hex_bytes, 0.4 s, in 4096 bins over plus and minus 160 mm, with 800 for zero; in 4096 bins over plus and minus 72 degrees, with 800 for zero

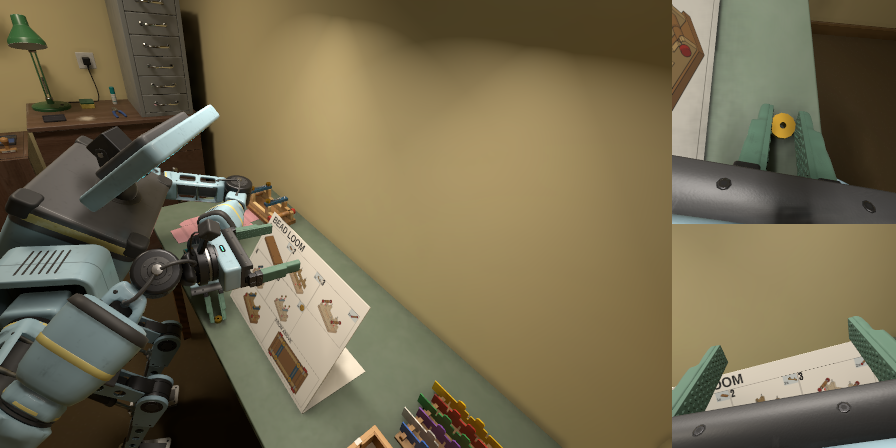R -67 387 493, 83 7 55, 55 3 -83, 110. L -251 752 617, 30 71 -63, -90 0 -43, 21. Base. Camera 770, 6 55 83, 99 -11 0

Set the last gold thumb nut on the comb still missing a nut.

80080080080080080000088E75D4DC8677AC755E70800800800
